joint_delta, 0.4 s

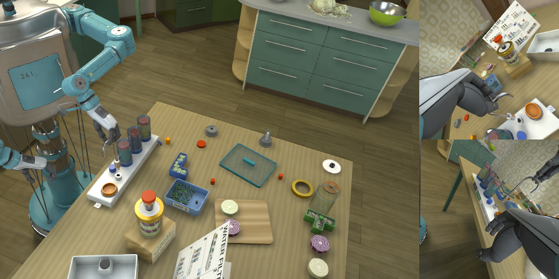R joints 82 61 -110 112 83 -29 -15, 399 -199 129, 0 0 -100, 45 89 0, 45, tips 15 17 124, 21 76 125, 4 77 125. L joints 97 7 -98 83 58 -89 100, 539 16 285, 0 1 -100, -93 -37 -1, 5, tips 15 -33 124, 22 -54 125, 4 -53 125. Torso joints 439. Base. Camera 1326 -428 1146, -44 58 -69, 74 67 9

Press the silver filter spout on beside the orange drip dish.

R500500500500500500500501t500500500i501500500m500500500 L474513488524472526504495t499485495i499508497m500507496 B500500500
